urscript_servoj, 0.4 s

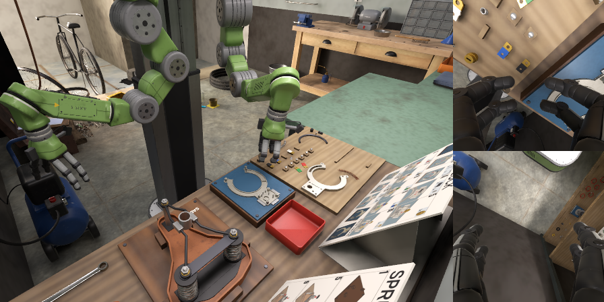R joints 92 -33 70 80 112 157 -10, 69 -525 845, 0 0 -100, 87 50 0, 126, tips 18 -74 147, 18 74 147, -18 74 147, -18 -74 147. L joints -25 -9 62 63 113 163 -94, 443 1 862, -7 -8 -99, 66 -75 1, 38, tips 18 28 131, 18 -26 131, -18 -24 131, -18 25 131. Torso joints 663. Base. Camera 838 -564 1365, -59 57 -58, 69 72 1
servoj([1.6054, -0.5756, 1.2132, 1.3888, 1.9487, 2.7477, -0.1798]) # right
rq_move(0) # right
set_thumb([0.018, -0.074, 0.147]) # right
set_index([0.018, 0.074, 0.147]) # right
set_middle([-0.018, 0.074, 0.147]) # right
set_ring([-0.018, -0.074, 0.147]) # right
servoj([-0.4311, -0.1587, 1.0811, 1.1046, 1.9803, 2.8443, -1.6482]) # left
rq_move(178) # left
set_thumb([0.018, 0.028, 0.131]) # left
set_index([0.018, -0.026, 0.131]) # left
set_middle([-0.018, -0.024, 0.131]) # left
set_ring([-0.018, 0.025, 0.131]) # left
set_torso([0.663])
set_base([0.000, 0.000, 0.0000])

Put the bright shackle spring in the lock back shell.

servoj([1.6049, -0.5751, 1.2114, 1.3904, 1.9494, 2.7464, -0.1786]) # right
servoj([-0.1800, -0.3810, 1.0854, 1.3616, 2.0542, 2.8840, -1.2869]) # left
rq_move(213) # left
set_thumb([0.018, 0.019, 0.131]) # left
set_index([0.018, -0.017, 0.131]) # left
set_middle([-0.018, -0.016, 0.131]) # left
set_ring([-0.018, 0.016, 0.131]) # left
set_base([0.000, 0.000, 0.0001])
